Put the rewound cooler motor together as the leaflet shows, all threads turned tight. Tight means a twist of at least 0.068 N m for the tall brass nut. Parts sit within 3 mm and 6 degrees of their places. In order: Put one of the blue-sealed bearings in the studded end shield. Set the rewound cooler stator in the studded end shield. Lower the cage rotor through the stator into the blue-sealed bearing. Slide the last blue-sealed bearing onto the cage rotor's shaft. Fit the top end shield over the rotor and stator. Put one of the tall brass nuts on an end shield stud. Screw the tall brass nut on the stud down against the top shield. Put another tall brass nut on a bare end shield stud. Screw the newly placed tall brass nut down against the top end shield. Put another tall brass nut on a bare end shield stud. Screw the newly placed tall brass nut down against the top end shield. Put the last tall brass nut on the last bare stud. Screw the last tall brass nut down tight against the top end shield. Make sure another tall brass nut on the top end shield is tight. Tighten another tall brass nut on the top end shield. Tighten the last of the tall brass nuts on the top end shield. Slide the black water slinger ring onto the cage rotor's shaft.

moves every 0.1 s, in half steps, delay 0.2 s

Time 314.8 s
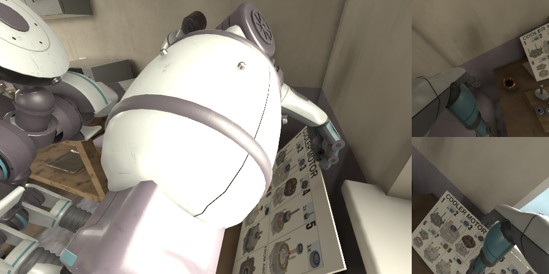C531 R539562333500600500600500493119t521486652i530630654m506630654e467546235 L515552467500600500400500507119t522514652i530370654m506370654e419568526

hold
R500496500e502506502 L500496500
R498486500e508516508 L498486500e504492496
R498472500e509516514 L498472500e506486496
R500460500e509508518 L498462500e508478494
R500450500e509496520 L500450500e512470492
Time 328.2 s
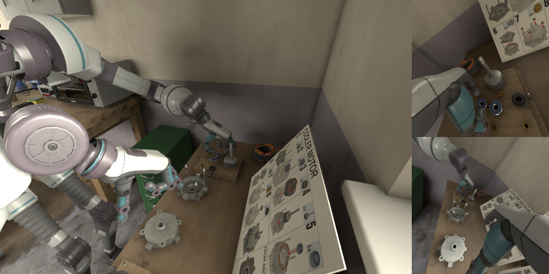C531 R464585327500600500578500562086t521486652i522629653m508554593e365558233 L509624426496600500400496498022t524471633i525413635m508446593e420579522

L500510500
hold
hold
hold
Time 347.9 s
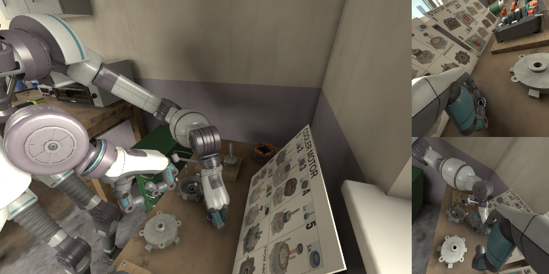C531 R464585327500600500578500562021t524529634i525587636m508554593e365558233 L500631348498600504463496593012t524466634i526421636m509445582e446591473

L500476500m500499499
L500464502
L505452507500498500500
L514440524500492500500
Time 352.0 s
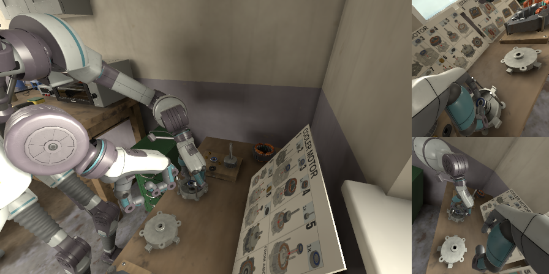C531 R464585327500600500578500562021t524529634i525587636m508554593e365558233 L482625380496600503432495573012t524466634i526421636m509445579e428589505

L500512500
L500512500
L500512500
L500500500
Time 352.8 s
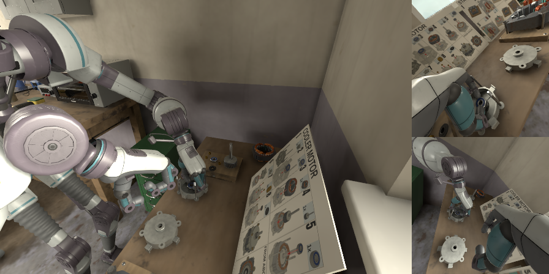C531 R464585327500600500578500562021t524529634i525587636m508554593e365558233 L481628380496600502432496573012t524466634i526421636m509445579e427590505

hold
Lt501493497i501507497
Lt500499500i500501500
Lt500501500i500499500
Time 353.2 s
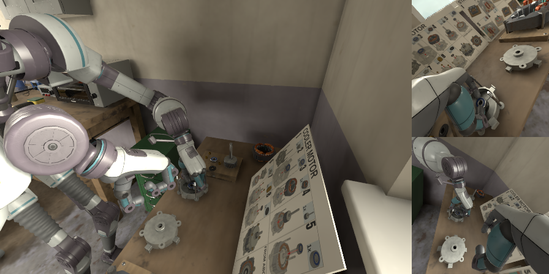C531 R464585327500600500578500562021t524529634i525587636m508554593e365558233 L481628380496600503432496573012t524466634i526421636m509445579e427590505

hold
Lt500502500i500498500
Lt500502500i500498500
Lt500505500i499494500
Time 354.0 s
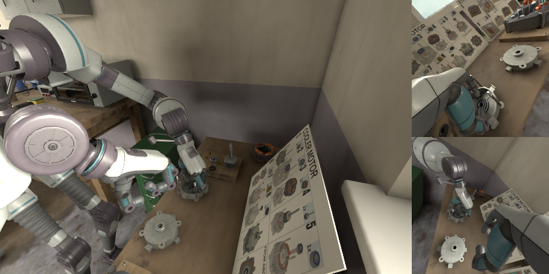C531 R464585327500600500578500562021t524529634i525587636m508554593e365558233 L481628380496600503432495573020t524470634i526415636m509445580e427590505

Li500501500m500499505
hold
hold
L500480502i500501500
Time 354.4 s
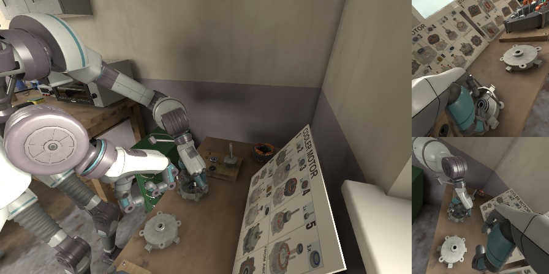C531 R464585327500600500578500562021t524529634i525587636m508554593e365558233 L482628380496600503432495573020t524470634i525413636m509446591e427590505

L500458502
L502440502
L504436501
L513434506
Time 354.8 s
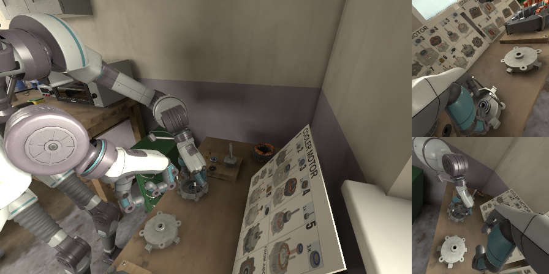C531 R464585327500600500578500562021t524529634i525587636m508554593e365558233 L482624380496600503432495573019t524470634i525414636m509446592e428589505

L522436513
L531444520
L540454524t500501500i500498500
L548464527t500505500i499495500
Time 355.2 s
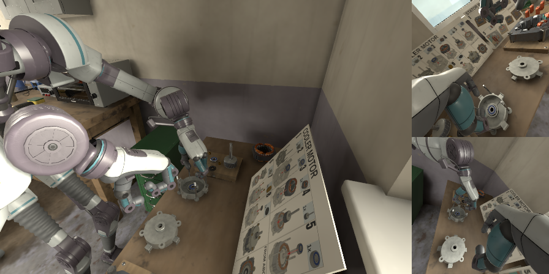C531 R464585327500600500578500562021t524529634i525587636m508554593e365558233 L484610381496600503432496574019t524470634i525414635m509446592e433584505

L553472531500500498500t500508503i499492503
L556480534t498510509i498492507
L556486536t497510513i498493511
L558490536t498509514i498493515
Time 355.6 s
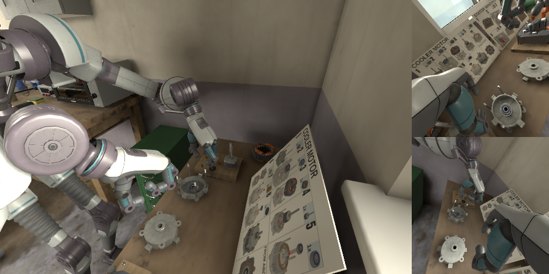C531 R464585327500600500578500562021t524529634i525587636m508554593e365558233 L493602387496600503432496574026t524474634i524409636m509446592e436579507

L560490536t501510510i498488511
L560490536500500498500t502509505i500491505
L558492536t500511502i500489501
L558492534t500510501i500489501
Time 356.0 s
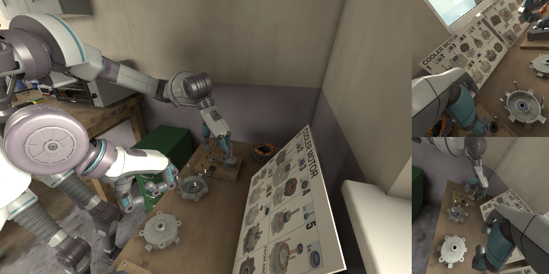C531 R464585327500600500578500562021t524529634i525587636m508554593e365558233 L505600394497600502432496574046t522488651i521396653m509446592e437575510

L558490534498500498500t500512500i500488500
L558490536t499511500i500490499
L558492536t499512499i500490498
L558490536t499509498i500492498
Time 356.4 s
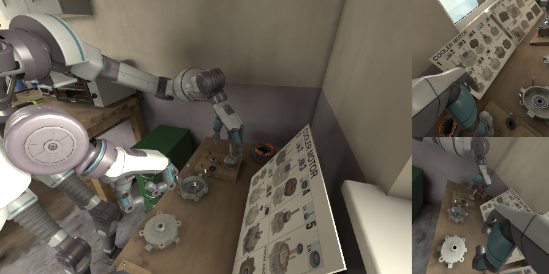C531 R464585327500600500578500562021t524529634i525587636m508554593e365558233 L517598401498600502433497574067t523501653i521381655m509446592e438572511

L558490534500500498500t500505499
L558490534e512482500
L558492534
L558488536
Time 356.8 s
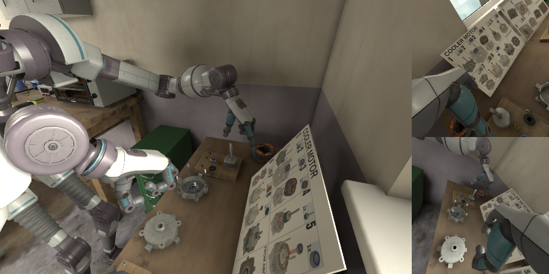C531 R464585327500600500578500562021t524529634i525587636m508554593e365558233 L527596408498600501433498574084t522513652i521371653m509446592e440569511

L558490536500500498500
L558490536
L558494536
L558500536500500498500
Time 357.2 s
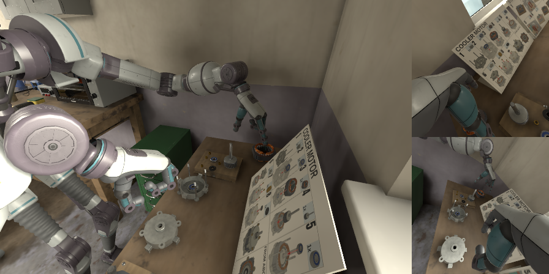C531 R464585327500600500578500562021t524529634i525587636m508554593e365558233 L541594416498600501433498574085t522514652i521370652m509446592e443566509

L558508534
L551526531
L542540526
L529554518
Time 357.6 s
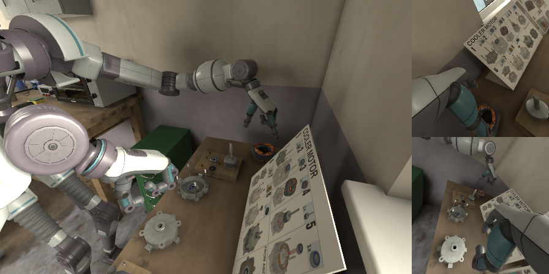C531 R464585327500600500578500562021t524529634i525587636m508554593e365558233 L551593422499600500433499574086t522514652i521370652m509446592e447565506

L518560512
L507556505
L502542502
L500524500
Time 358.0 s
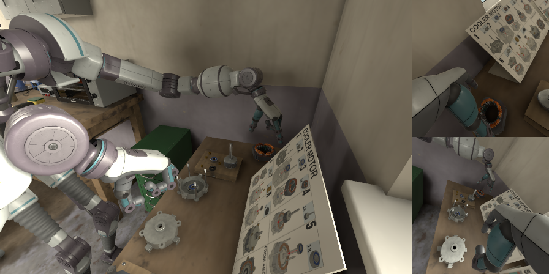C531 R464585327500600500578500562021t524529634i525587636m508554593e365558233 L559604427499600500433499574086t522514652i521370652m509446592e447568503

hold
hold
hold
hold
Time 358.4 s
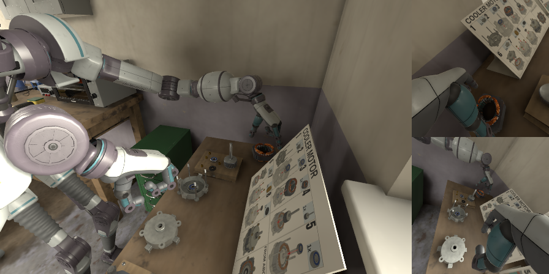C531 R464585327500600500578500562021t524529634i525587636m508554593e365558233 L560609427499600500433499574086t522514652i521370652m509446592e446570503

Li501500500m500500501
Li503500500m499499514
Li505500501m498487539
Li507500501m497452556
Lm498429543
Lm499440519
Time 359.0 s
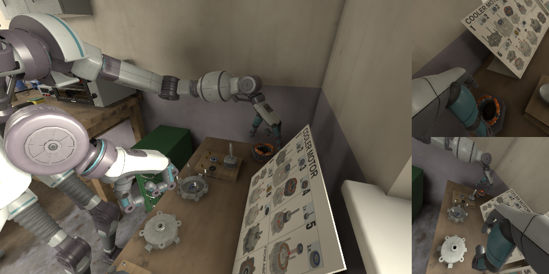C531 R464585327500600500578500562021t524529634i525587636m508554593e365558233 L560609427500600500433499574086t522514652i524370653m508445611e446570503

Lm500470502
Lm500490500
Lm500497500
hold
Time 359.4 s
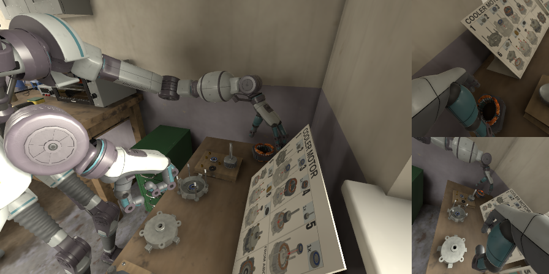C531 R464585327500600500578500562021t524529634i525587636m508554593e365558233 L560609427500600500433499574119t522514652i529371654m506375655e446570503

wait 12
L500504500500500498500
L500508500
L500512500
L500512498
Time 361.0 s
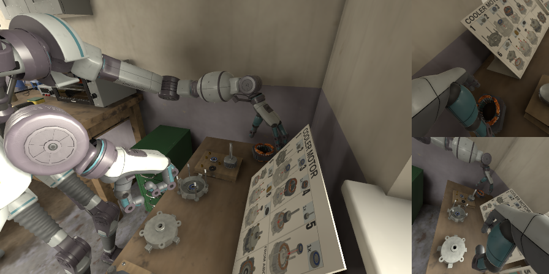C531 R464585327500600500578500562021t524529634i525587636m508554593e365558233 L560610427500600500433500574119t522514652i530371654m505370655e446570503

L500514498
L500512498500498500500
L500512500
L500512500
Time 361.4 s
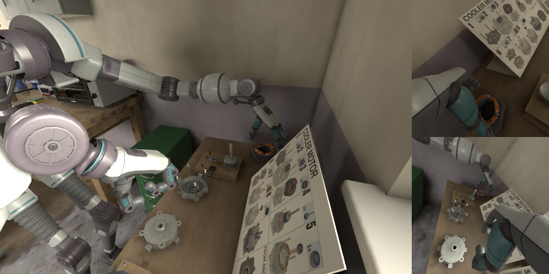C531 R464585327500600500578500562021t524529634i525587636m508554593e365558233 L560612427500600500433500574119t522514652i530371654m505370655e446571503

L500512500
L500512500
L500512500
L500512500
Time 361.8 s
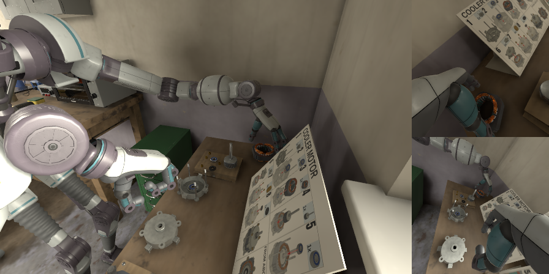C531 R464585327500600500578500562021t524529634i525587636m508554593e365558233 L560614427500600500432500573119t522514652i530371654m505370655e445572502

L500512500
L500512500
L500512500
L500512500
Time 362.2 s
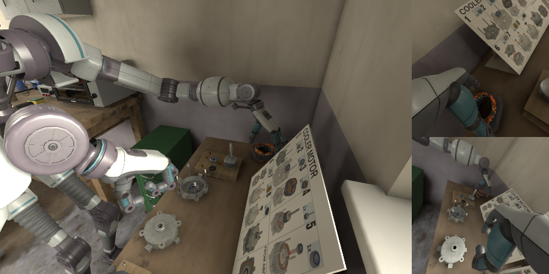C531 R464585327500600500578500562021t524529634i525587636m508554593e365558233 L560617427500600500432500573119t522514652i530371654m505370655e445573502

L500512500
L500512500
L500512500
L500512500
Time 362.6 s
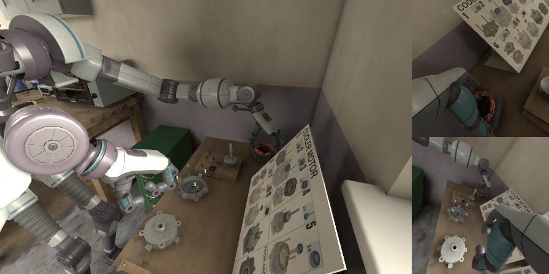C531 R464585327500600500578500562021t524529634i525587636m508554593e365558233 L560620427500600500432500573119t522514652i530371654m505370655e445574501

L500512500
L500510500
L500506500
hold
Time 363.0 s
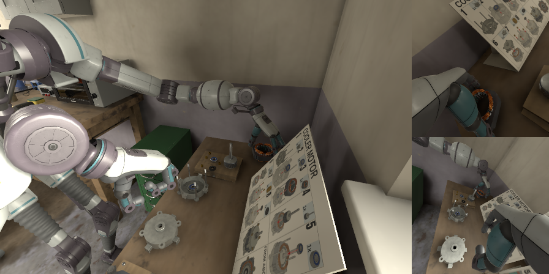C531 R464585327500600500578500562021t524529634i525587636m508554593e365558233 L560622427500600500432500573119t522514652i530371654m505370655e444574501

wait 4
Lt500496501i500502501
Lt500491502i500507501m500504500
Lt500491501i500507501m500507500
Lt500498501i500505500m500510500
Lt500492502i500503501m500501500
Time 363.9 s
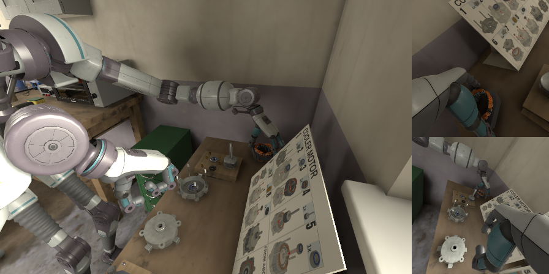C531 R464585327500600500578500562021t524529634i525587636m508554593e365558233 L560623427500600500432500573117t522510653i529374655m506371655e444575501

Lt500479504i500511503m500502501
Lt501465503i500519503m500505501
Lt501464503i499521503m500508501
Lt501467502i499523503m501509500
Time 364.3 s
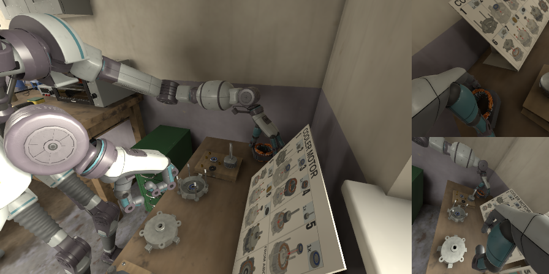C531 R464585327500600500578500562021t524529634i525587636m508554593e365558233 L560622427500600500432500573113t522510653i530377655m505377655e444575501

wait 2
L502498500
L502494500
L502486498
L500476498
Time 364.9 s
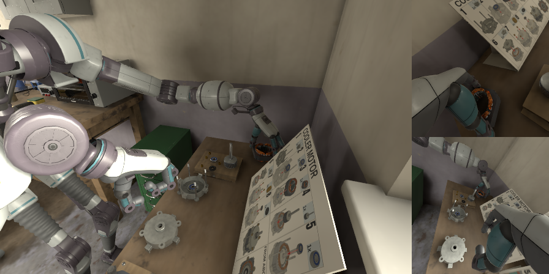C531 R464585327500600500578500562021t524529634i525587636m508554593e365558233 L560622427501600500432501573108t522505654i530377655m506377655e444575501

L500458498
L500442500e510474511
L500418500
L498406502
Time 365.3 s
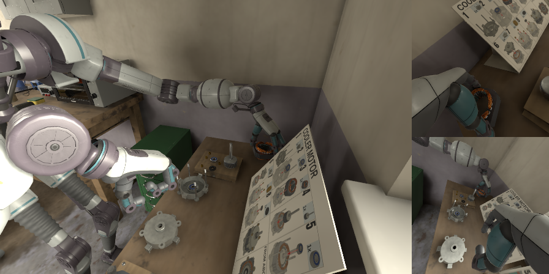C531 R464585327500600500578500562021t524529634i525587636m508554593e365558233 L560618427500600500432500573108t522505654i531376655m506377655e445574501

L500392500
L498390498
L485386494
L466394489500498500500
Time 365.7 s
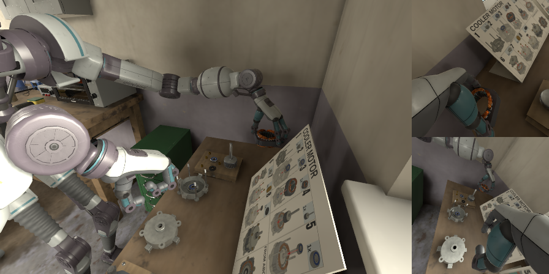C531 R464585327500600500578500562021t524529634i525587636m508554593e365558233 L560603427500600500432500573108t522505654i531376655m506377655e447567504

L437422481500494500500
L413452474500490500500
L398482468500490500500e461500548
L395494463498490500500e462502544
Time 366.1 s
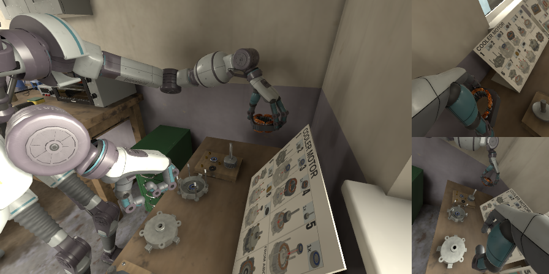C531 R464585327500600500578500562021t524529634i525587636m508554593e365558233 L551583424501600500430500571108t522505654i531376655m506377655e448562507

L397502457498490502500e468506533
L400504450500490502500e475510520
L405504443500488502500t502468502i498524503e483514507
L406504441500488502500e490518497
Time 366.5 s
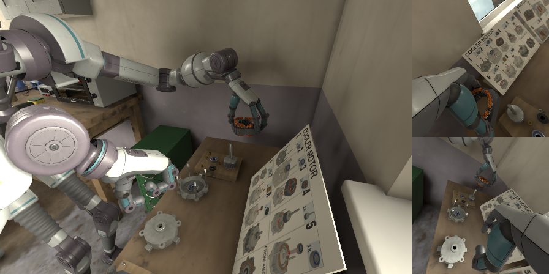C531 R464585327500600500578500562021t524529634i525587636m508554593e365558233 L530583417501600500425501566108t522505654i531376655m506377655e440562516

L406508439498488502500e495524491
L408506439498490502500e498526486
L408506439500490502500e503528477
L408504439500490500500e506530469
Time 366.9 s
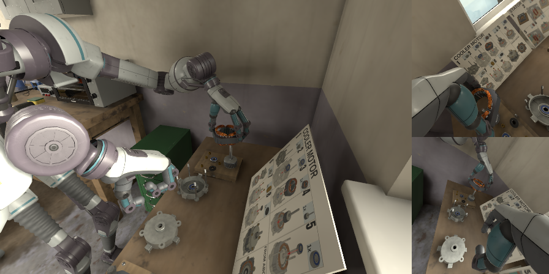C531 R464585327500600500578500562021t524529634i525587636m508554593e365558233 L511585405500600500419500559108t522505654i530376655m506377655e437566516

L408506437500490500500e509534462
L410506436500490502500e513538454
L421508433500490502500e520542441
L435514431500490500500e518544433
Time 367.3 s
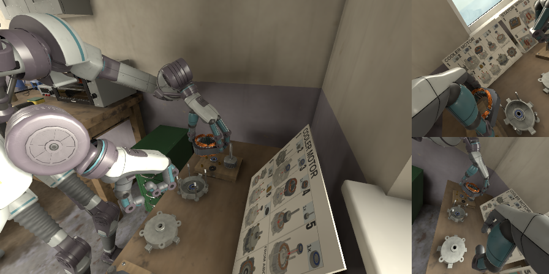C531 R464585327500600500578500562021t524529634i525587636m508554593e365558233 L493588392500600500415500552108t522505654i530376655m505377655e437573511

L458532446e507540450
L479546469502496500500e495530477
L495546491
L500532500
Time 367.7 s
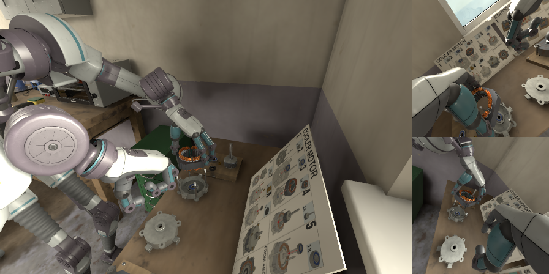C531 R464585327500600500578500562021t524529634i525587636m508554593e365558233 L481594380500600500412500547108t523505654i530376655m505377655e440582499

L498514502
hold
hold
hold
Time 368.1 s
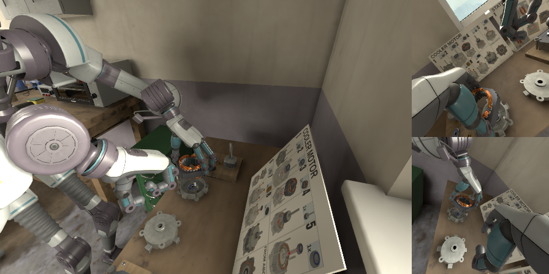C531 R464585327500600500578500562021t524529634i525587636m508554593e365558233 L481601380500600501412500547108t523505654i530376655m505377655e437585499

L500494500
Lt500469502i497524503m502509501
L498496500
L496500501504500497500
L494504501505502495500
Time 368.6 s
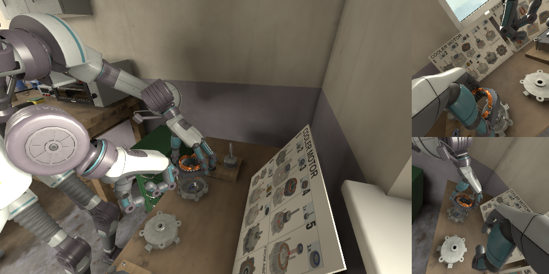C531 R464585327500600500578500562021t524529634i525587636m508554593e365558233 L481601379500600501412500547108t523505654i530376655m506377655e437585499

L494504501
L496504501502500498500
L498506500
L498506500502500500500
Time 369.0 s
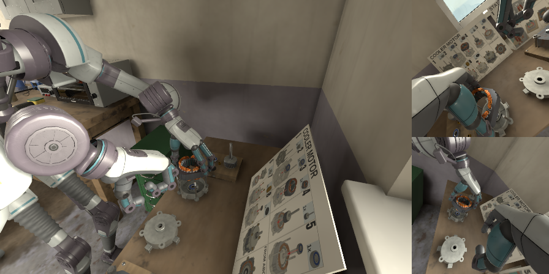C531 R464585327500600500578500562021t524529634i525587636m508554593e365558233 L481602380502600503412501548108t523505654i530376655m506377655e437585499

L498506500
L500504500502500498500
L500504500
L498504500
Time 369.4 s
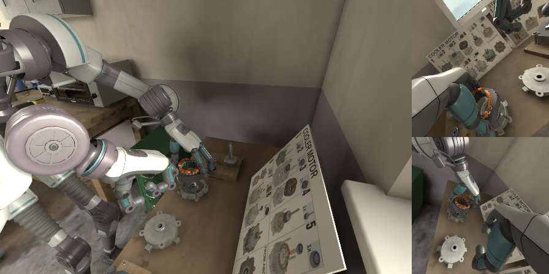C531 R464585327500600500578500562021t524529634i525587636m508554593e365558233 L480605380502600504412500547108t523505654i530376655m506377655e436586499

L498506500t499469502
L498506500
L498506500
L498506500
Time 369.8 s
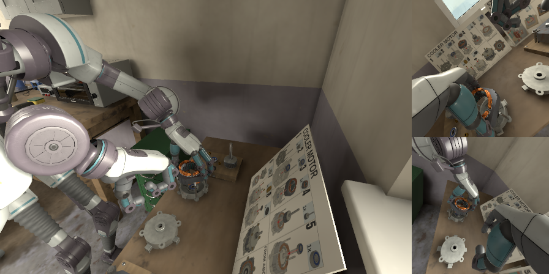C531 R464585327500600500578500562021t524529634i525587636m508554593e365558233 L480607380503600504412501547108t523505654i530376655m506377655e435587499

L498506500
L498506500
L500506500
L500506500
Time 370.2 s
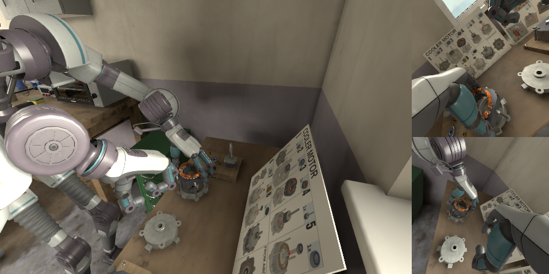C531 R464585327500600500578500562021t524529634i525587636m508554593e365558233 L480610380503600504412501547108t522505654i530376655m506377655e434588500

L500504500
L498504498
L498504498
L498506500
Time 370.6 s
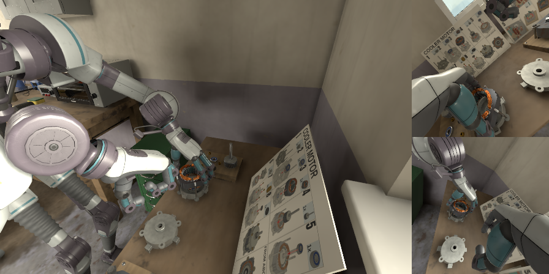C531 R464585327500600500578500562021t524529634i525587636m508554593e365558233 L480612380503600504412501547108t522505654i530376655m506377655e433588500

L498506500
L498506500
L498506500
L500504500e500498502
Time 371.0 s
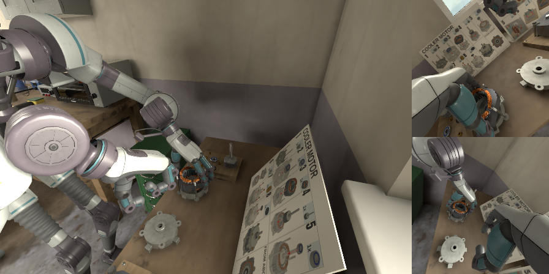C531 R464585327500600500578500562021t524529634i525587636m508554593e365558233 L480615380503600505412501547108t522505654i530376655m506377655e432589500

L500504500e502498502
L500504500e500500502
L498506500e498502500
L500506500e498500500
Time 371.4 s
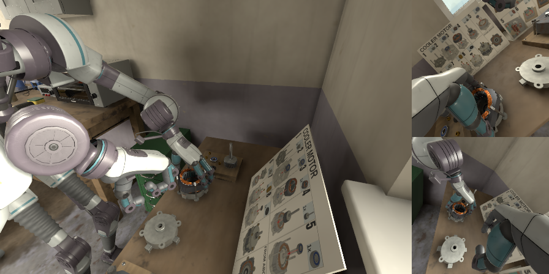C531 R464585327500600500578500562021t524529634i525587636m508554593e365558233 L480617380503600504412501547108t522505654i530376655m506377655e431589501

L500506500t499470502i498525503e498500500
L498506500e498502500
Le498502500
L498498500
